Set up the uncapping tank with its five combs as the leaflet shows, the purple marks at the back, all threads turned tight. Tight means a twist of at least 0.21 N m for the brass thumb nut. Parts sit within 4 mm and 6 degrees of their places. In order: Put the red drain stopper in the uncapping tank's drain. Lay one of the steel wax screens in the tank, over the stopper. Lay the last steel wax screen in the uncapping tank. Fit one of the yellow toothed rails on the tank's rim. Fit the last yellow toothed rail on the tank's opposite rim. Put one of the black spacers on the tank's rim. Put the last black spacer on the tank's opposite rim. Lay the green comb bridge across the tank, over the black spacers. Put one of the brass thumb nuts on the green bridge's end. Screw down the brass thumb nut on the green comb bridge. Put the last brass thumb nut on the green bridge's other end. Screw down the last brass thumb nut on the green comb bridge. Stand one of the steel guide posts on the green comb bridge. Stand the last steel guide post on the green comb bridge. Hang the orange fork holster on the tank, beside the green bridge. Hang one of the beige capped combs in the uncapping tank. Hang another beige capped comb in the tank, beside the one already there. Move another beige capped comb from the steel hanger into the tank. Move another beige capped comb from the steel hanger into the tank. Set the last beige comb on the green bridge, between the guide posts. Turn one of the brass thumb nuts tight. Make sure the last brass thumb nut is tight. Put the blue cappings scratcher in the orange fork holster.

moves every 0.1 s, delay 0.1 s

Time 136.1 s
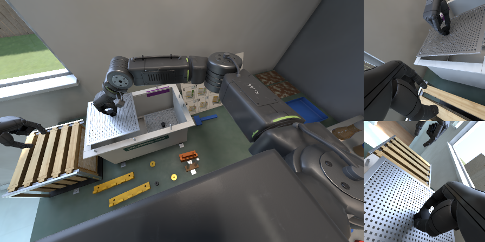C558 R431598322493600501401493491005t513529604i513554605m505538553r492536547l482535543e532557329 L387588289500600500473500404021t513484604i513437605m505463562r492466556l482467550e379549193 E481557

hold
R503498499
hold
R503498500
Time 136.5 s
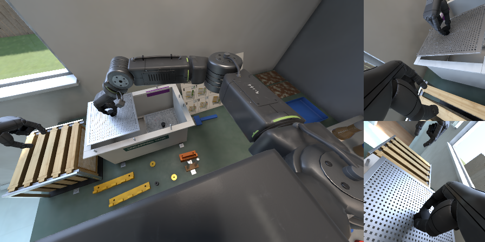C558 R432598322493600501401493491005t513529604i513554605m505538553r492536547l482535543e532557329 L387588289500600500473500404021t513484604i513437605m505463562r492466556l482467550e379549193 E481557

hold
R502499500
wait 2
R502499499
R503501498499500500500
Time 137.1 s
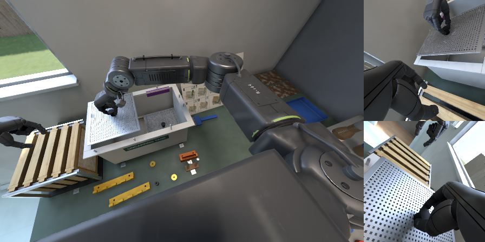C558 R432598322493600501401493491005t513529604i513554605m505538553r492536547l482535543e533557329 L387588289500600500473500404021t513484604i513437605m505463562r492466556l482467550e379549194 E481557

R504502498498500499500
R504503498498500499500
R504504498498501499500
R504504497498501499500
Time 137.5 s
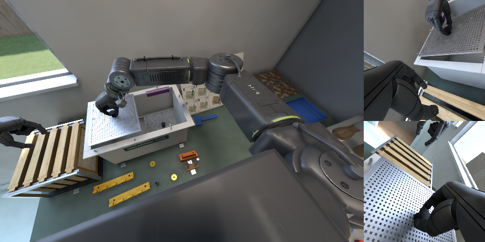C558 R433600322494600499401494492005t513529604i513554605m505538553r492536547l482535543e533558329 L387588289500600500473500404021t513484604i513437605m505463562r492466556l482467550e379549194 E481557

R504504497498500498500t500513496i502485495
R503504498498500499500
R502505499
R502506499
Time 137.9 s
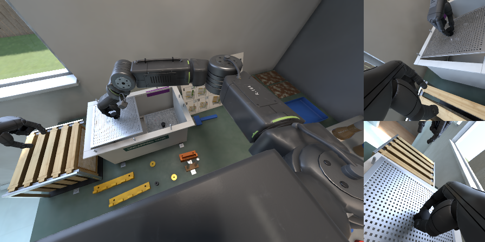C558 R433602321496600496400496492005t512528604i513553605m505538553r492536547l482535543e533559329 L387588289500600500473500404021t513484604i513437605m505463562r492466556l482467550e379549194 E481557

R502505499t502514495i502486495
R502504500
R501503500
R500502502
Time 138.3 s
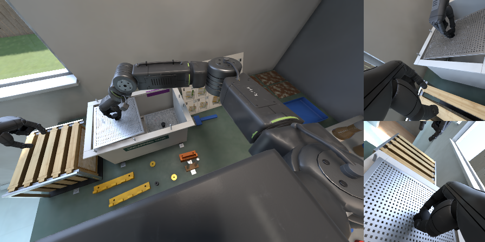C558 R434604321496600496400496492005t512528604i513553605m505538553r492536547l482535543e533561329 L387588289500600500473500404021t513484604i513437605m505463562r492466556l482467550e379549193 E481557

R500501502
R500500503
R500499502501500500500
R501500501502500501500
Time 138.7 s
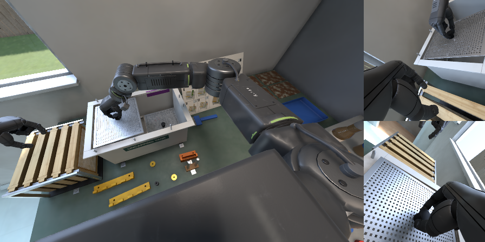C558 R433605323496600496400496492005t512528604i513553605m505538553r492536547l482535543e533561328 L387588289500600500473500404021t513484604i513437605m505463562r492466556l482467550e379549193 E481557

R501501500503500501500
R502503499503500501500
R502503498504500501500
R502504498
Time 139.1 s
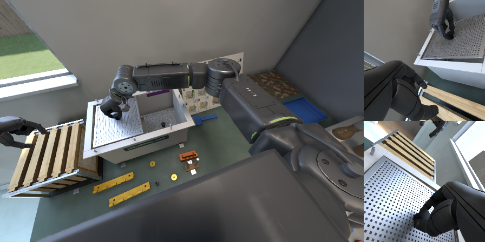C558 R433606323495600500400495492005t513528604i513553605m505538553r492536547l482535543e533561328 L387588289500600500473500404021t513484604i513437605m505463562r492466556l482467550e379549194 E481557

R502503497502500501500
R502502498501500501500
hold
hold
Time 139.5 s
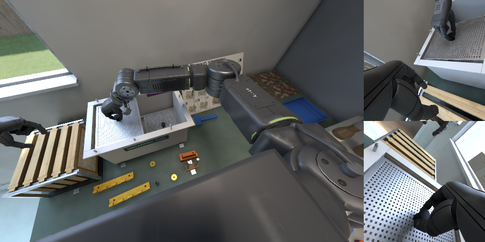C558 R433608322494600502401494492005t513528604i513553605m505538553r492536547l482535543e534562328 L387588289500600500473500404021t513484604i513437605m505463562r492466556l482467550e379549193 E481557

hold
R501507499e497502499
R500517499e497506498
R500529499
R499535499
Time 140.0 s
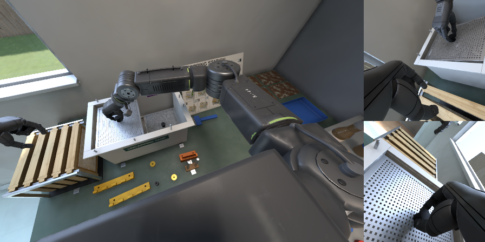C558 R433612322494600502401494492005t513528604i513553605m505538553r492536547l482535543e533564328 L387588289500600500473500404021t513484604i513437605m505463562r492466556l482467550e379549194 E481557

R499539498
R499540498501500500500
R500540498
R500539499
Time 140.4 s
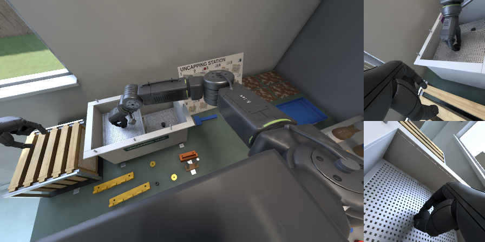C558 R432626322494600502401494492005t513528604i513553605m505538553r492536547l482535543e531572325 L387588289500600500473500404021t513484604i513437605m505463562r492466556l482467550e379549193 E481557

R500535499e494517492
R500528499e494514493
R501520499e495509495
R501515499
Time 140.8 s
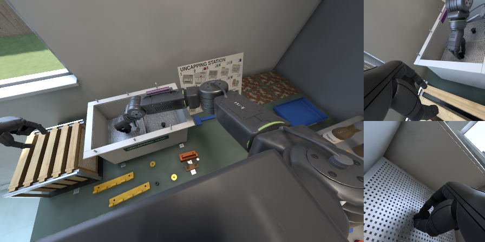C558 R432639322494600502401494492005t513528604i513553605m505538553r492536547l482535543e530578323 L387588289500600500473500404021t513484604i513437605m505463562r492466556l482467550e379549193 E481557

R501512499
R501512499
R501510499
R501508499
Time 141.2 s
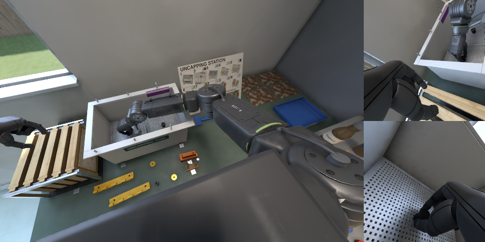C558 R432644322494600502401494492005t513528604i513553605m505538553r492536547l482535543e529581321 L387588290500600500473500404021t513484604i513437605m505463562r492466556l482467550e379549194 E481557

R501505500
hold
hold
R502498499
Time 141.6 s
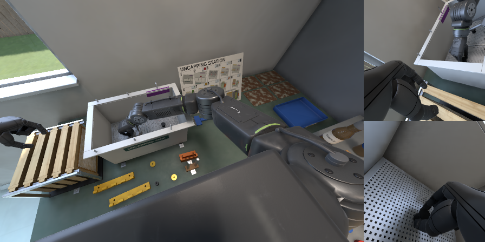C558 R432646322494600502401494492005t513528604i513553605m505538553r492536547l482535543e528581321 L387588290500600500473500404021t513484604i513437605m505463562r492466556l482467550e379549194 E481557

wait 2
R501499499t501510497i502489497
Rt500503499i500496499
Rt500499500i500501500
Rt500499500i500501500
Rt500499500i500502500
Rt500498500i500502500
Rt500493500i500505500m500500501r500499501l500499501
Rt500490500i500507500m500499505r500498503l500500502
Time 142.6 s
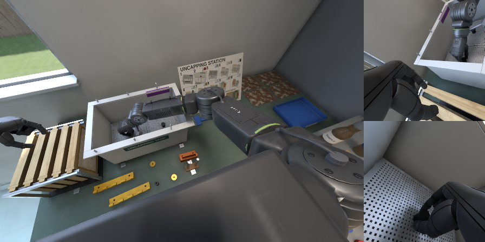C558 R432646322494600503401494492011t513524605i513558605m505538553r492535547l482535543e528581321 L387588290500600500473500404021t513484604i513437605m505463562r492466556l482467550e379549194 E481557

Rt500492500i500505500m500498506r500499505l500499503
Rm500499506r500499504l501497503
Rm500500505l501498504
Rr500500502
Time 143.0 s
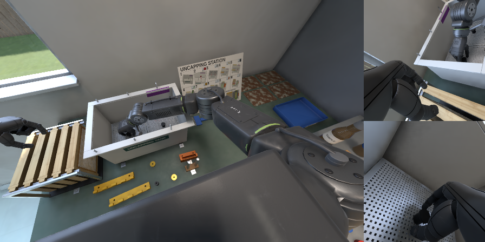C558 R432646322494600503401494492021t513516605i513562605m505536560r492534552l482532547e528581321 L387588290500600500473500404021t513484604i513437605m505463562r492466556l482467550e379549194 E481557

R501498499r500500502l500500502
R501490499
R503481500m500500501r500500502l500500501
R513471502500502500500l500500501
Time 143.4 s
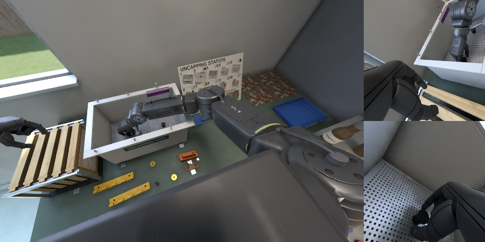C558 R432643322494600503401494492021t513516605i513563605m505536562r492534554l482533549e529580322 L387588290500600500473500404021t513484604i513437605m505463562r492466556l482467550e379549194 E481557

R525466505500504500500
R538464508500506500500e540479517
R548464510499508500500
R553464510499509499500
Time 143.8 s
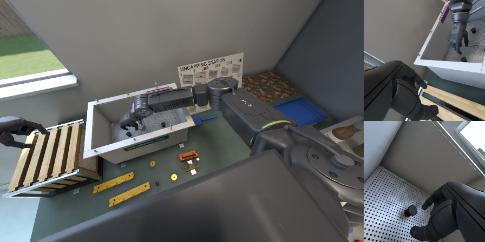C558 R443631325494600503400494499021t513516605i513563605m505536562r492534555l482533550e542573327 L387588290500600500473500404021t513484604i513437605m505463562r492466556l482467550e379549194 E481557

R555464511499509499500
R555464511499509499500
R555465511499509499500
R555465511499510499500e554477495
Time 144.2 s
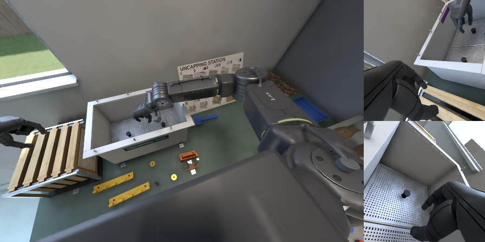C558 R462618329495600503401494510021t513516605i513563605m505536562r492534555l482533550e562566329 L387588290500600500473500404021t513484604i513437605m505463562r492466556l482467550e379549194 E481557

R556467511499510498500e551475492
R557468512499509498500
R558470512499509499500
R559471512499509499500
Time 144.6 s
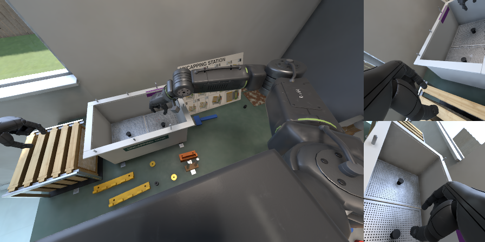C558 R482607333496600503403496522021t513516605i513563605m505536562r492534555l482533550e581558325 L387588289500600500473500404021t513484604i513437605m505463562r492466556l482467550e379549194 E481557

R560474512499510499500
R561476513499510499500
R562479513499509499500
R562481513498509499500
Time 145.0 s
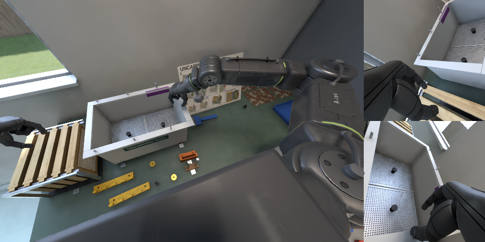C558 R503598338497600503406496534021t513516605i513563605m505536562r492534555l482533550e599554314 L387588290500600500473500404021t513484604i513437605m505463562r492466556l482467550e379549194 E481557

R563483513498509498500
R563485514499510498500
R564487514499510499500
R564489514499509499500
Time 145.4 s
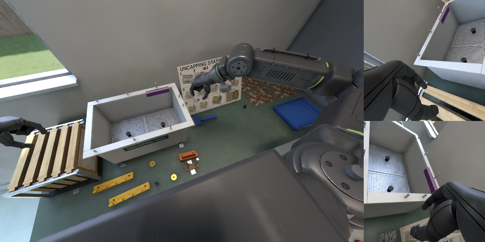C558 R525592343498600501410498544021t513516605i513563605m505536562r492534555l482533550e613551299 L387588290500600500473500404021t513484604i513437605m505463562r492466556l482467550e379549194 E481557

R564490513499509499500
R561490512500509499500
R557490512500509499500
R546492509500507499500
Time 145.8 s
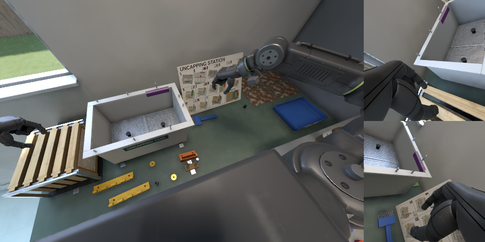C557 R547589348499600501416499554021t513516605i513563605m505536562r492534555l482533550e621549285 L386588290500600500473500404021t513484604i513437605m505463562r492466556l482467550e378549194 E481557

R533494507499505499500
R518497503
hold
hold
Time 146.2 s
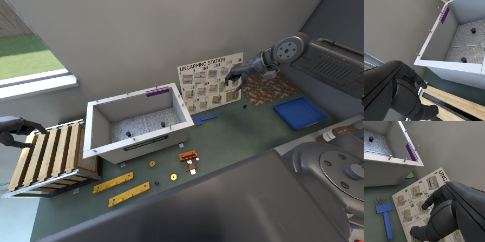C557 R555588350500600500418500558021t513516605i513563605m505536562r492534555l482533550e623548281 L386588290500600500473500404021t513484604i513437605m505463562r492466556l482467550e378549194 E481557

hold
R500499499
hold
hold
R499500499
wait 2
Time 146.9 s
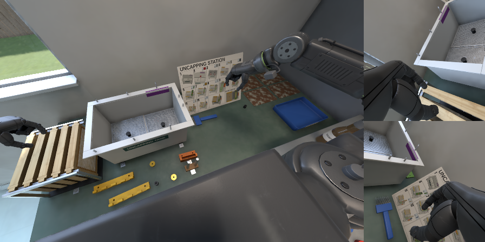C557 R555588350500600500418500558021t513516605i513563605m505536562r492534555l482533550e622548281 L386588290500600500473500404021t513484604i513437605m505463562r492466556l482467550e378549194 E481557

hold
R500499499
R500494499e500497501 L500495499e500496500
R500487499e500490501 L500487499e500489500
R500478499e500483501 L500477499e500482501
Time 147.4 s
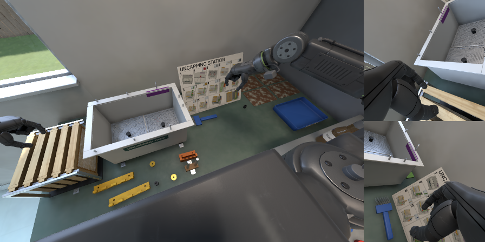C558 R555587350500600500418500558021t513516605i513563605m505536562r492534555l482533550e622548281 L386588290500600500473500404021t513484604i513437605m505463562r492466556l482467550e378549194 E481557

R501474499e500479501 L501473499e500479501
R501474499e500479501 L501475499e500479501
R500477499e500479500 L501478499e500479500
R500478499e500479501 L500478499e500479500
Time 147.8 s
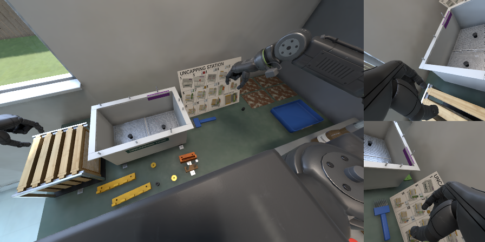C557 R555585350500600500418500558021t513516605i513563605m505536562r492534555l482533550e622548282 L387586290500600500473500404021t513484604i513437605m505463562r492466556l482467550e378549194 E481557

R500479499e500479500 L500479499e500479500
R501481499e500479500 L500481499e500479500
R501488499e500482500 L500488499e500482500
hold
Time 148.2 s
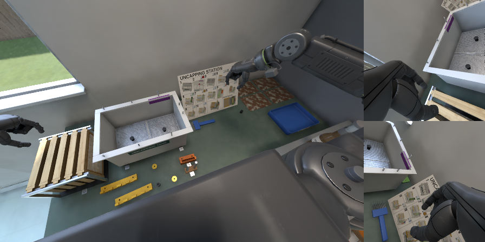C557 R555586350500600500418500558021t513516605i513563605m505536562r492534555l482533550e622548281 L386587290500600500473500404021t513484604i513437605m505463562r492466556l482467550e378549194 E481557

R500498499
hold
hold
hold
B499502500
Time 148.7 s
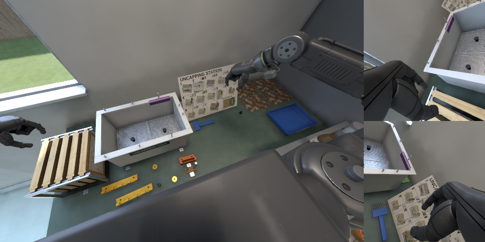C558 R555587350500600500418500558021t513516605i513563605m505536562r492534555l482533550e622548281 L386588290500600500473500404021t513484604i513437605m505463562r492466556l482467550e378549194 E481557

B492510500
L500499498 B482521500
B475530500
R496495492 B474531500
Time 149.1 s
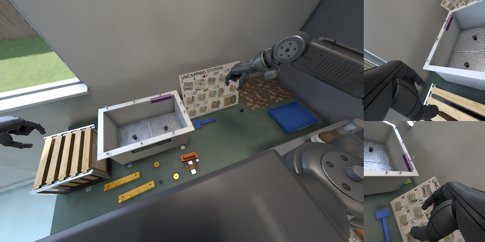C558 R555588349499600500418500558021t513516605i513563605m505536562r492534555l482533550e621548279 L386587288500600500473500404021t513484604i513437605m505463562r492466556l482467550e378549191 E481557

B479525500
R501502503500500500500 B490512500
hold
hold
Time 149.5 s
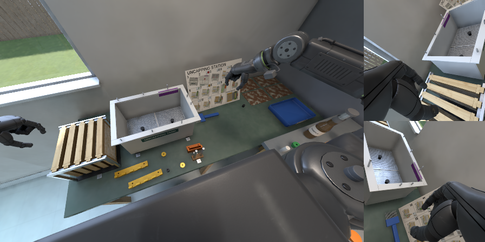C557 R556586351500600501418500558021t513516605i513563605m505536562r492534555l482533550e624549284 L387588291501600501473501404021t513484604i513437605m505463562r492466556l482467550e380549197 E481557

hold
hold
hold
hold
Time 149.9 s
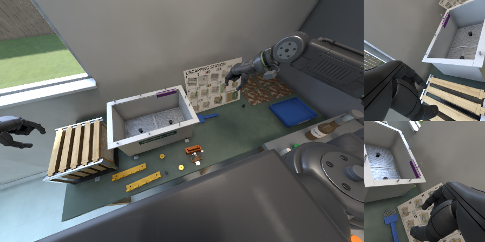C558 R555587350500600500418500558021t513516605i513563605m505536562r492534555l482533550e622548281 L386588289500600500473500404021t513484604i513437605m505463562r492466556l482467550e378549194 E481557

hold
hold
hold
hold
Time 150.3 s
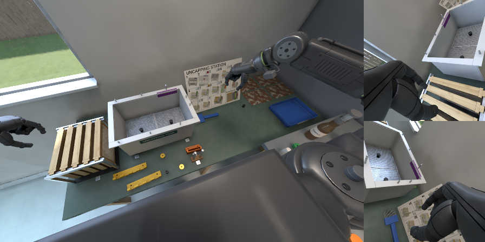C558 R555587350500600500418500558021t513516605i513563605m505536562r492534555l482533550e622548281 L386588290500600500473500404021t513484604i513437605m505463562r492466556l482467550e378549194 E481557

R500498497
R500499498 L501500498t500502500i500498500
L506506497500502500500t500508500i500492500
L513514495500505500500t500513500i500487500
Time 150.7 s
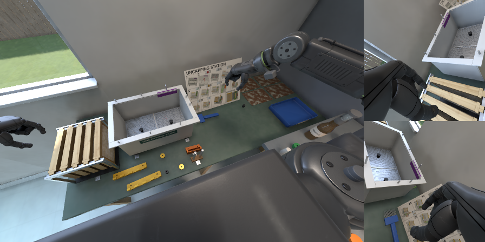C557 R555587350500600500418500558021t513516605i513563605m505536562r492534555l482533550e623548282 L387588290500600500473500404024t513486605i513435606m505463562r492466556l482467550e379549194 E481557

L523526490501509501500t500517500i500484500
L531536486501513501500t500513500i500488500
L538543483502516501500
L540546482502517501500
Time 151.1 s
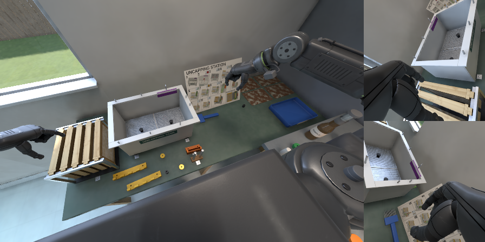C557 R555587350500600500418500558021t513516605i513563605m505536562r492534555l482533550e622548281 L397600286499600501459501409049t513503605i513418606m505463562r492466556l482467550e379550191 E481557

L542547482501517501500
L543547482501517502500
L543548482501517501500
L542548482502517501500
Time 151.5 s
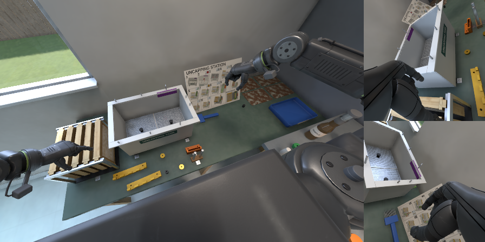C557 R555587350500600500418500558021t513516605i513563605m505536562r492534555l482533550e622548282 L412617280497600503441501419050t513504605i513418606m505463562r492466556l482467550e379551193 E481557

L542547482502517501500
L542547482502517501500
L542548482501517501500
L543548482501517501500
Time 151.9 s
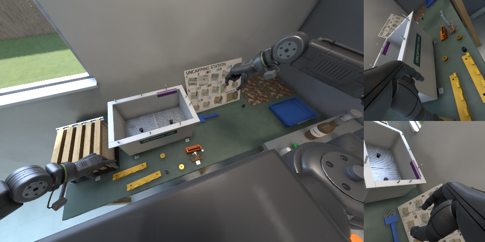C557 R555587350500600500418500558021t513516605i513563605m505536562r492534555l482533550e622548281 L427635274496600506425501434050t513504605i513418606m505463562r492466556l482467550e376556202 E481557

L542548482501517502500e497526539
L542547482502517502500e500530539
L541546482502517501500
L538544483502515501500
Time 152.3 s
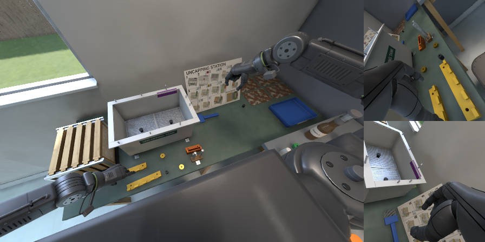C558 R555587350500600500418500558021t513516605i513563605m505536562r492534555l482533550e622548281 L442652268496600508413500451050t513504605i513418606m505463562r492466556l482467550e376566216 E481557

L527537488501511501500
L515529493
L506517497
L502508498500501500500
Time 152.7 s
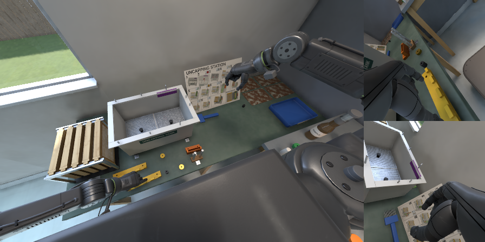C558 R555587350500600500418500558021t513516605i513563605m505536562r492534555l482533550e622548281 L449664265496599509409500460050t513504605i513418606m505463562r492466556l482467550e379576221 E481557

hold
hold
L499499500
hold
hold
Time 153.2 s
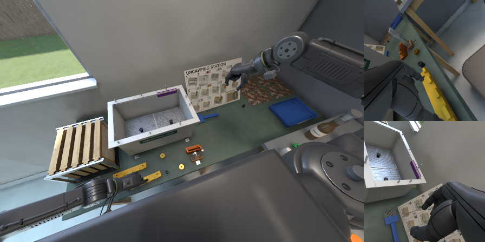C558 R555587350500600500418500558021t513516605i513563605m505536562r492534555l482533550e622548281 L449664265496599509408500460050t513504605i513418606m505463562r492466556l482467550e379576222 E481557

hold
hold
L500505499
L500512499
L500518499
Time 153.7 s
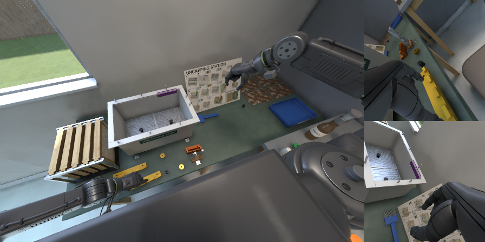C558 R555587350500600500418500558021t513516605i513563605m505536562r492534555l482533550e622548281 L449666265496599509408500460050t513504605i513418606m505463562r492466556l482467550e379577222 E481557

L499521500
L499519500
L499516499
L500510499
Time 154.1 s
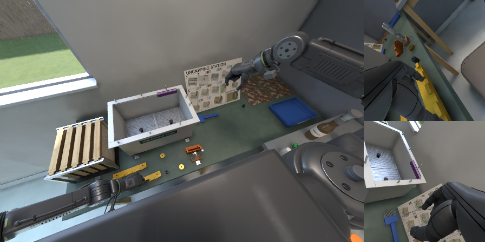C558 R555587350500600500418500558021t513516605i513563605m505536562r492534555l482533550e622548281 L449673265496599509408500460050t513504605i513418606m505463562r492466556l482467550e381581224 E481557

hold
L500501499
hold
Lt500497500i500502500
Lt500495500i500504500
hold
Lt500496500i500503500
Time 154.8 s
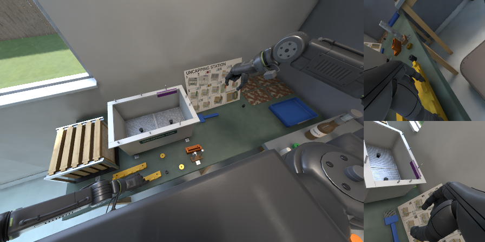C558 R555587350500600500418500558021t513516605i513563605m505536562r492534555l482533550e622548281 L449674265496599509408500460043t513498605i513422606m505463562r492466556l482467550e381582224 E481557

Lt500496500i500503500
Lt500496500i500503500
Lt500499500i500501500
Lt500494500i500506500m500500499r500500499l500500499
Lt500488500i500512500m500500497r500500497l500500498
Lt500486500i500513500l501500498
L500498499t500485500i501514500m500500497l501499498
L500493500i501514500m500500497r500500498l501499498
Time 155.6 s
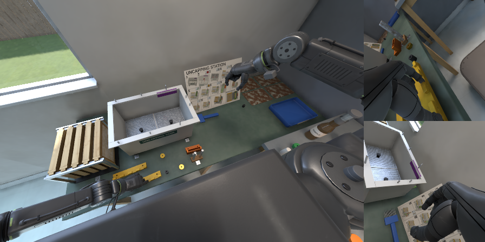C558 R555587350500600500418500558021t513516605i513563605m505536562r492534555l482533550e622548281 L449674265496599509408500460040t513496605i512424605m505463559r492466553l483467548e381582224 E481557

L500487500r500500498l500500498
L500484499m500500497r500500498l500500498
L500484498
L500489499m500500498r500500498l500500498
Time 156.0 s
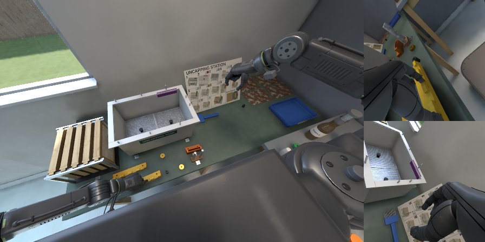C558 R555587350500600500418500558021t513516605i513563605m505536562r492534555l482533550e622548281 L449669265496599509408500460040t512496605i513424605m505463556r492466551l482467545e380579223 E481557

L500494499t501485499m500500498r499500498
hold
Lm500499498r500499498l500499499
hold
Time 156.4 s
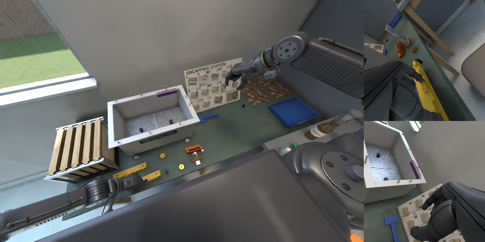C558 R555587350500600500418500558021t513516605i513563605m505536562r492534555l482533550e622548281 L449668265496599509408500460040t513496604i513424605m505462553r492466548l482466543e380578223 E481557

L499498500
L498491503
L495481507
L491467513r499499499l500499499
L488455517
